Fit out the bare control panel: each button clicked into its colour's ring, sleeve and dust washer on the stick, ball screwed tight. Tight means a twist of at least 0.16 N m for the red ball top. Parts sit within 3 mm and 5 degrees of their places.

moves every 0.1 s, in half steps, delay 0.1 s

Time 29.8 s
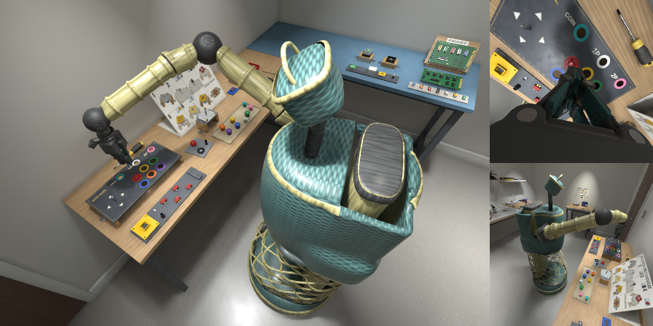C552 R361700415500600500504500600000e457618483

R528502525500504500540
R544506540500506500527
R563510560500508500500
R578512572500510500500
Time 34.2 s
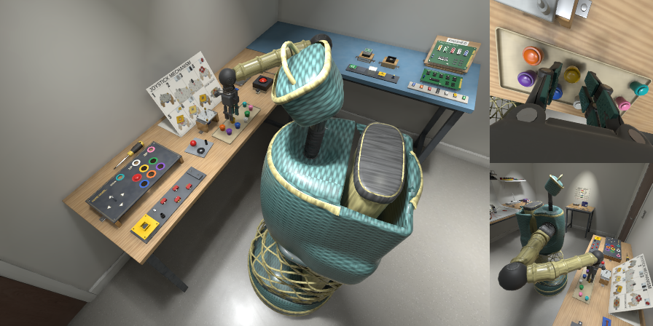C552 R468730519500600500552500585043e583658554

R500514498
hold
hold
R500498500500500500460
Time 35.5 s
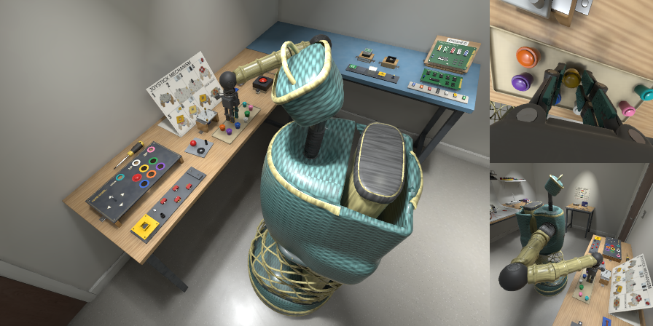C552 R468732519500600500552500585030e583658554

R477422479500492500500
R456416461500490498500
R434428442502488498500
R418448428500488500500
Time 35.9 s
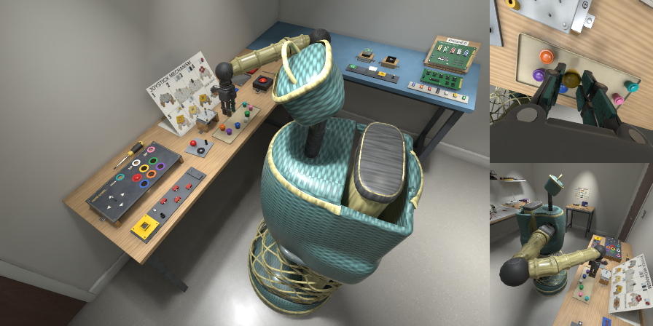C552 R463717515500600500548500588030e577648553

R411468421500488500500
R409482422498488500500
R406494420498488502500
R406498420498488502500
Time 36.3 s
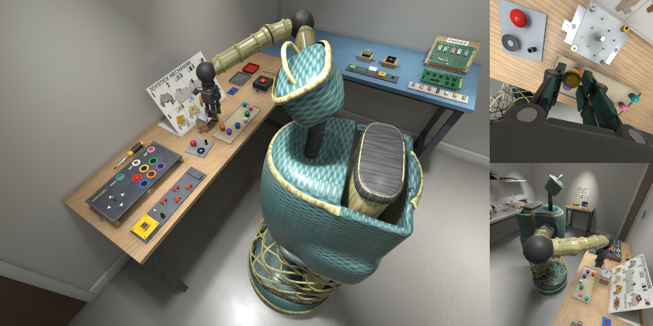C552 R445709498501600501540499592030e552626547

R408498420498488502500
R408500420498488502500
R406500420500488502500
R404500420500488502500
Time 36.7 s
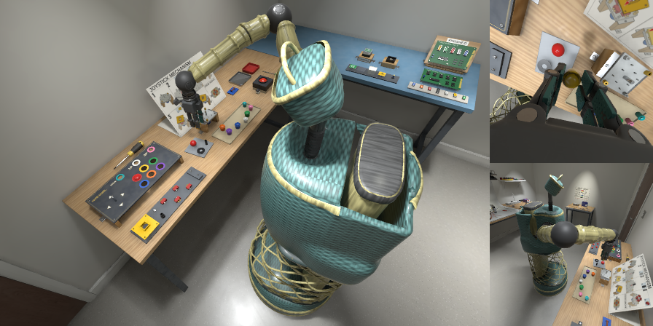C552 R425709480501600500531499595030e525616537

R404500420498488502500
R407502422498488502500
R407502422500488502500
R406500420500488502500
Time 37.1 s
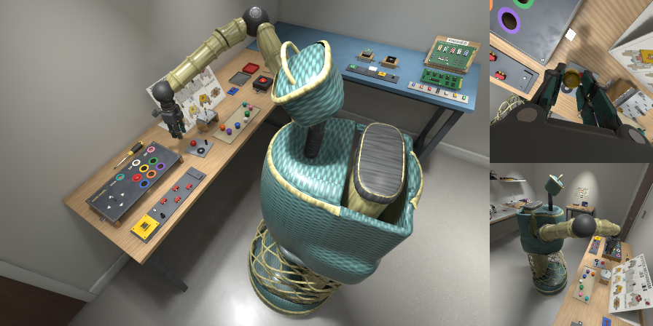C552 R405709463501600500522500597030e501613525

R404500420500488502500
R407504424500488502500
R411510427498488502500e416516433
R416514433498490502500
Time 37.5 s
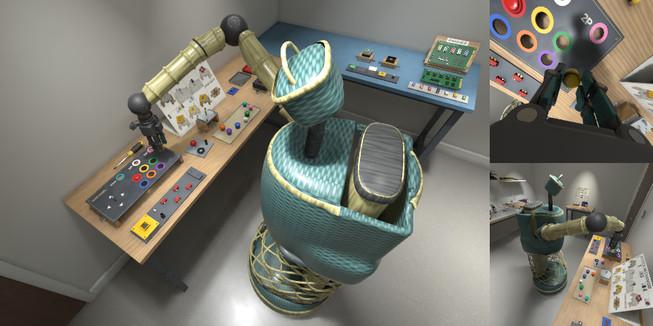C552 R385709445501600501513499599030e479615510

R427516439500492502500
R437524450500492502500
R455532466500494502500
R473534479500494502500
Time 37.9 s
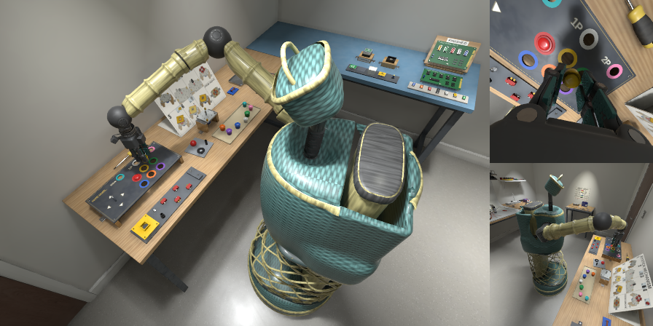C552 R369713430501600500506500600030e464620496

R489530493
R496522501
R500512502
R500506502
